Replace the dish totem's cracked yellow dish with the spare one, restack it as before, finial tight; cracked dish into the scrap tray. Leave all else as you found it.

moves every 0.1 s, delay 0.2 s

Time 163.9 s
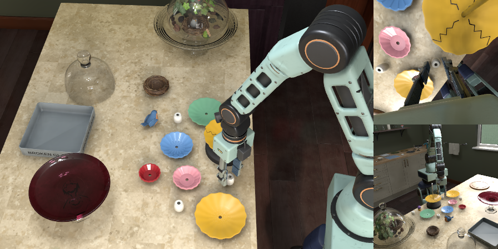C549 R529773439500600500575500566040e563627411

R501480501494501502500
R502474503490503504500
R504472507486504507488
R507475511485504509500
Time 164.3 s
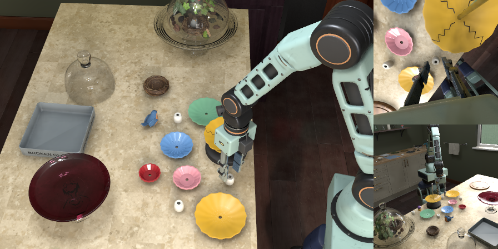C549 R530765440497600492576508564040e571623412

R510479517485503510500
R513484522486503511500
R516490526487504512500
R518494530488505512500
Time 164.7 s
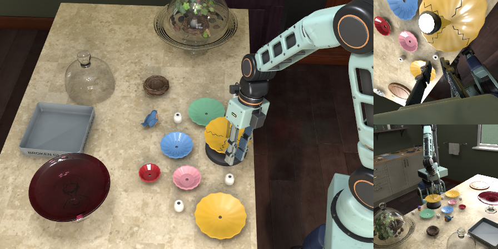C549 R535754448479593469576536554028e580623421

R519497532488505513500
R520498532489504514500
R520497532491504515500
R520497532492505515500
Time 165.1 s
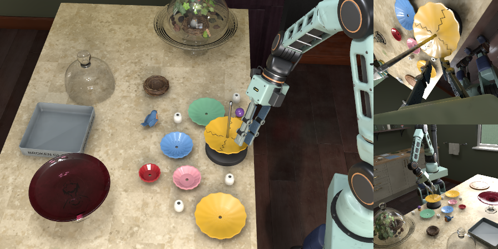C549 R542753460461581457571556542028e586629437

R519497531493506515500e517522533
R518498530494506515500e519524531
R516502527495506516500
R514507523496506516500
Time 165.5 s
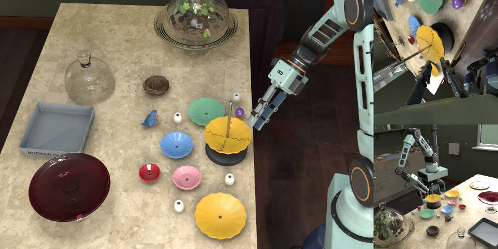C549 R550751474440565452558576530028e594639452

R510512517497506515500
R505516510497506514500
R503517505498506511500
R501513503499504508500
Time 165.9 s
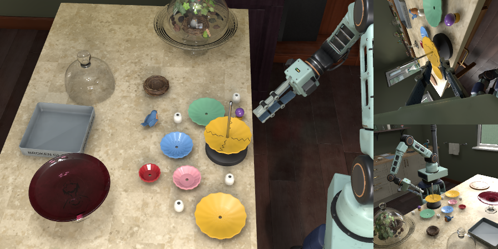C549 R555756482423546455541589520028e605652464

R500508501500502504500
hold
hold
hold
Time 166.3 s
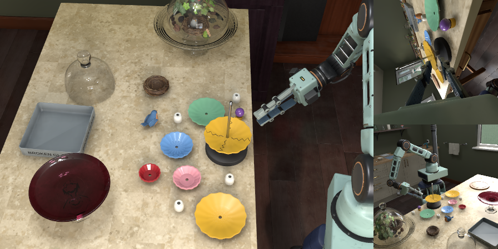C549 R555760483418539458535592518028e608658468

R500500500500500500500
R496502498
R489505494
R482507491
R479509489
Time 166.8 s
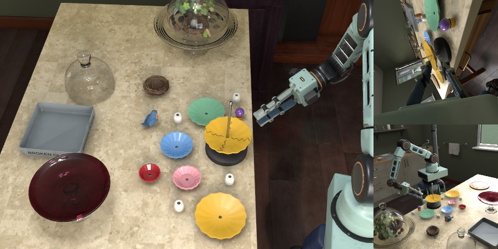C549 R554761482418539458535592518028e607658468

R481509489
R485507492
R490504495
hold
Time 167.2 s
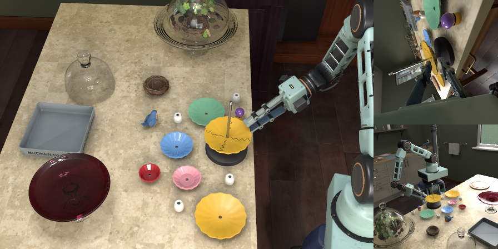C549 R545765478418539458535592518028e604659468

hold
R501500501500500500472
hold
hold
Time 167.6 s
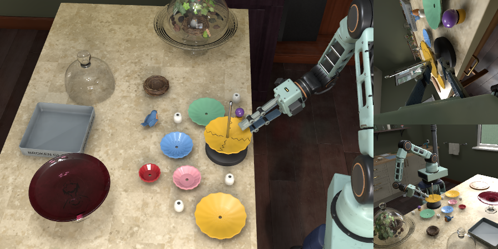C549 R544765477418539458535592518028e604659468

R500500500
hold
hold
hold
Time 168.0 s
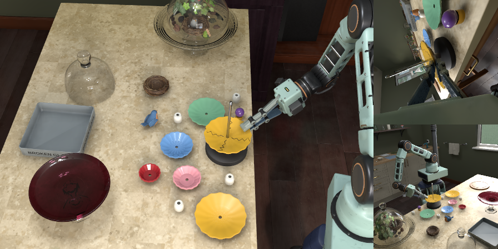C549 R544765477418539457535592518006e604659468

hold
R500494500
R500487500
R500479500
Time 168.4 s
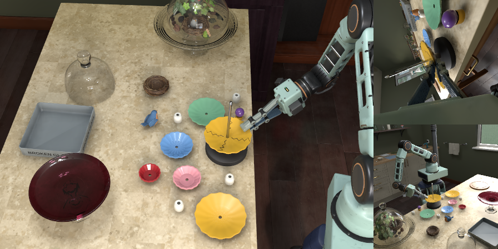C549 R544764477419540458535592518006e603658468

R500473500
R500467500
R500463500
R500462500
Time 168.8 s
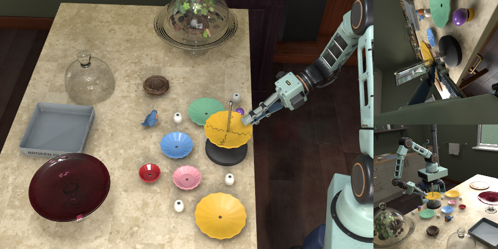C549 R544753477419540458535592518006e603649462

R500462500
R500466500
R500471500
R500478500
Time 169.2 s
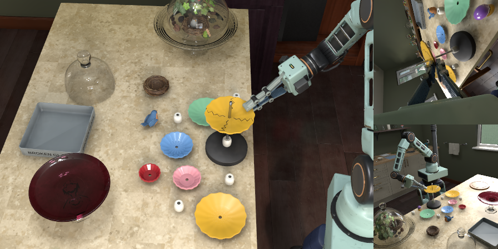C549 R544738477419540458536592519006e603639453

R500486500
R500493500
hold
hold
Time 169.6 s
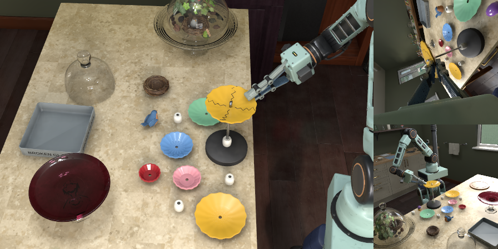C549 R544730477419540458535592518006e603636449

hold
R500493500
R500485500500501501500
R499476500
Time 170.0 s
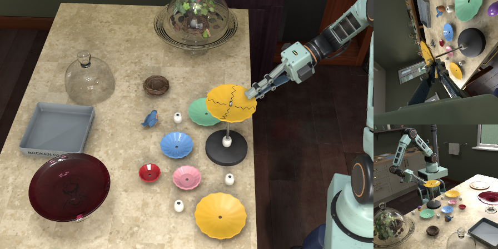C549 R544729477419540457535592518006e603635449

R498469501500503500500
R492463501500504499500
R485461499501505498500
R474469499501503498500
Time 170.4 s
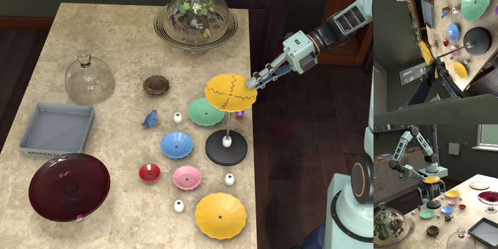C549 R542716477417541461537591517006e603629440

R464481500501501498500
R455495501501497498500
R449506500501494499500
R446512499501491499500
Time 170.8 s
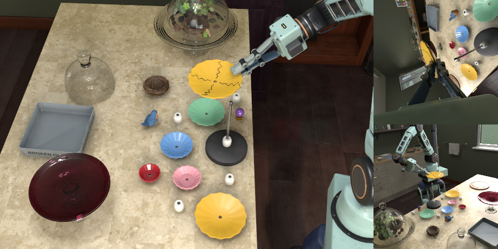C549 R528707477419546463542589519006e598625433

R447514499501490499500
R447515499501491499500
R447515499501493499500
R447515499502496498500
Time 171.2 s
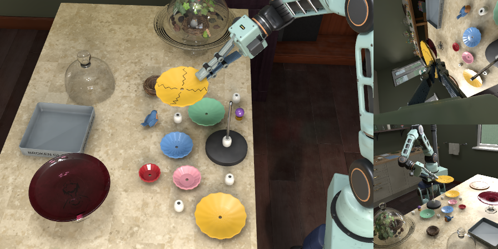C549 R501714476428549451541587527006e587633443

R447515500502499498500
R447515500502503499500
R448515500502507499500
R451514500501511499500
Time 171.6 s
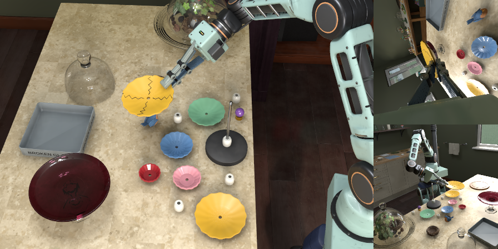C549 R480720476430552451543585530006e575641448

R454513501501514499500
R460511502501515499500
R465510502501515499500
R469509502501516499500
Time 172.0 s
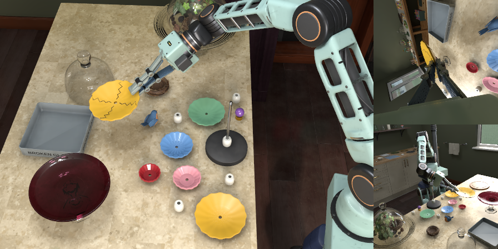C549 R460725475424555465550584522006e567643445

R472508501500516499500
R473507501500515499500
R474507502501515499500
R475507502501515499500
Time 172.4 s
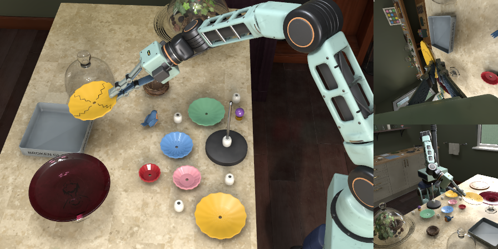C549 R446729475419557484556582510006e561643441

R476507502500515499500
R476507502500515499500
R476507502500515499500
R476507501500515499500
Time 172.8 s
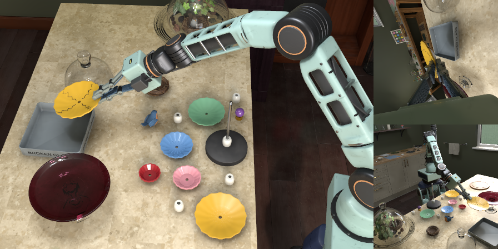C549 R435732476419559503558581497006e555644436

R476507502500515499500
R475507502500515499500
R474508502500515499500
R472510502500516499500
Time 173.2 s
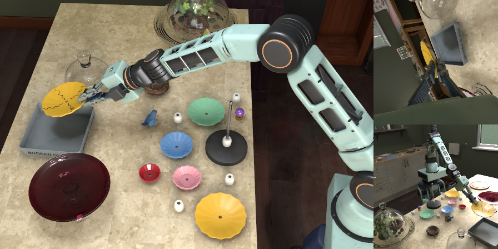C549 R424736476423561520558580483006e545648429

R472512502501516499500
R475516502501515499500
R479520502501514500500
R484523501501512500500
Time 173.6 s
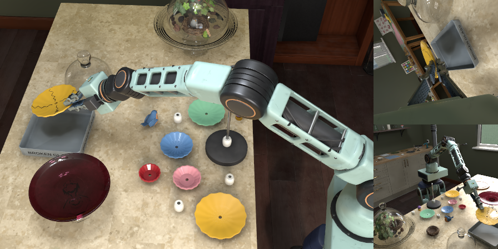C549 R413743476432563536555577469006e525662404

R490524501500509500500
R495520501500506500500
R499514501500504500500
R500506501501502500500
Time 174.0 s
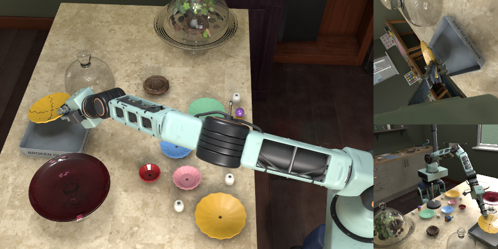C549 R408754476439565546551576461006e517681394

hold
hold
hold
hold
R497504498
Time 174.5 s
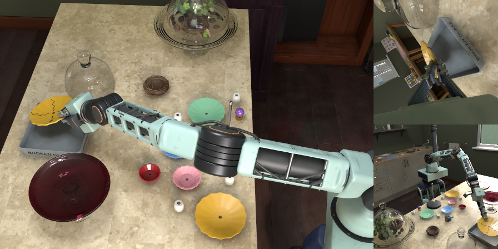C549 R408755476439565547551576460006e516683393

R494510496
R494517496
R496520497
R498522499
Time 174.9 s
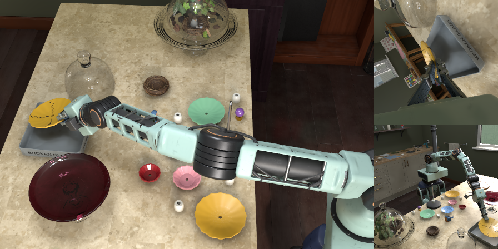C549 R406760475440565547551576460006e515688393

R499523499
R500518500
R501513501500500500510
R500506501500500500508
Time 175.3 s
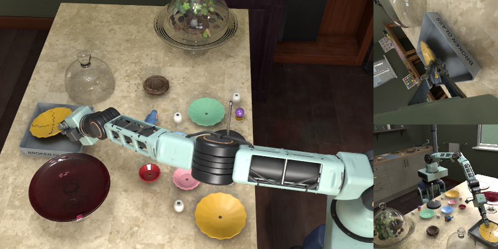C549 R405769474440565547551576460006e515693394

R500503500499500499513
R499502499498500497500
R500502499497500496509
R502503498496500496500
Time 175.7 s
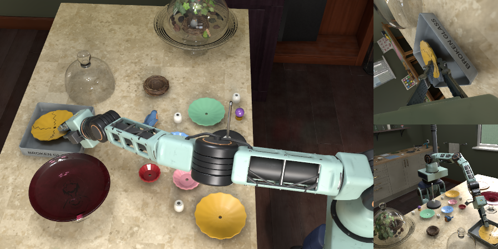C549 R405771475441567546553575459021e514696395

R504504498496500495500
R507504495497500495500
R508504494498499496500
R505502495498499498500
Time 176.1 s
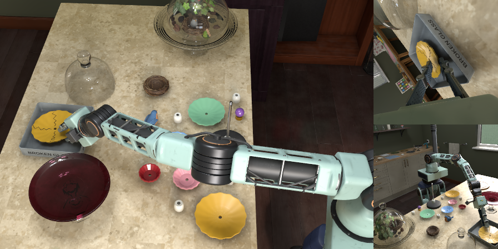C549 R407773473446573542558568455024e514697397

hold
hold
hold
R501493500
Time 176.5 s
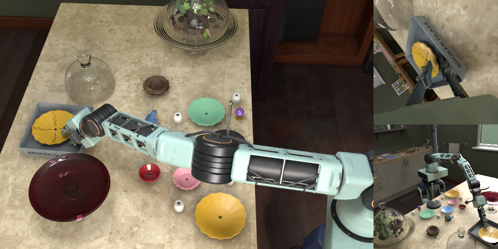C549 R408773472447575540559567455024e514695397

R502486499
R501475499
R501468499501500500500
R501465499503499498500
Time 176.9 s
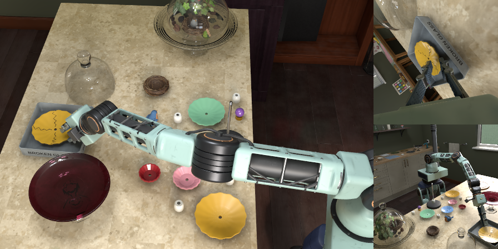C549 R409765472447574541559567455024e515691396

R501467498506498496496
R505469496510496494500
R509470491513495492500
R515475485515494490500
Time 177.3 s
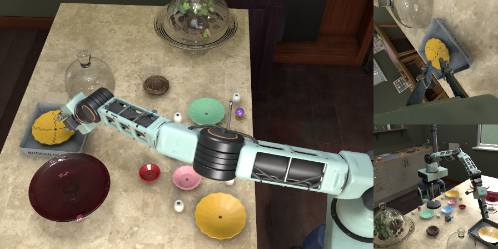C549 R410753471449573545564567463020e516684390

R520482481515494489500
R525490476514495489500
R529495472514495488500e511499449
R531499470513495487500
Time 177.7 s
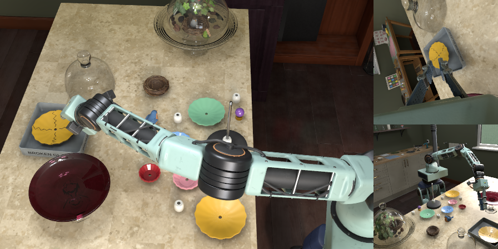C549 R418744463455569556576562484020e519678373

R532500469513496486500
R532500470512497485500
R532501469511497485500
R531501470511497485500
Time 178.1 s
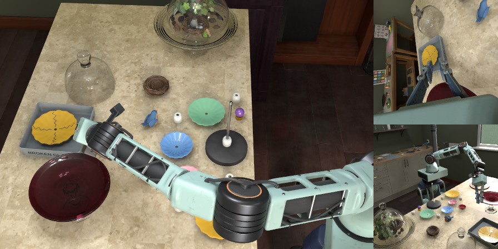C549 R434744448465565567589545503020e526679352

R532501470510497484500
R531502470510497483500
R531501471509497483500
R531501470508498482500
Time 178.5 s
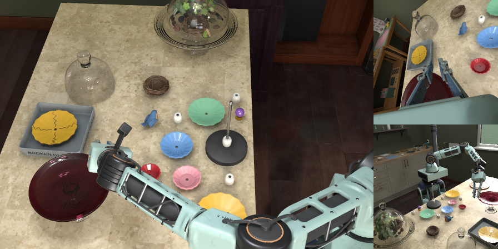C549 R446744437474562575596525512020e535683336

R531501471507498482500
R530502471507498481500e519511478
R530502471506499481500e517511481
R530501471505499481500
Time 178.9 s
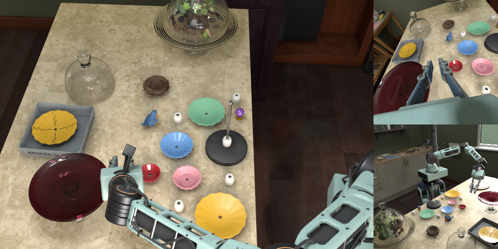C549 R460744424487558581598497518020e544686326

R530501471504499481500
R530501471503499481500
R528501471503499481500
R529502472502499481500
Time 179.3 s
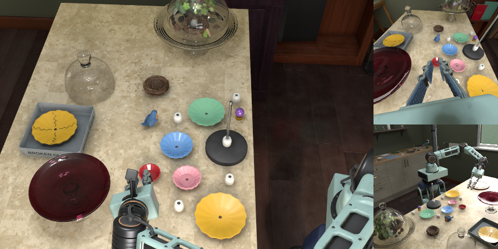C549 R473744411500554584593469520020e552687319

R529501472501500481500
R528501472500500481500
R527502473499500481500
R526504475499501481500
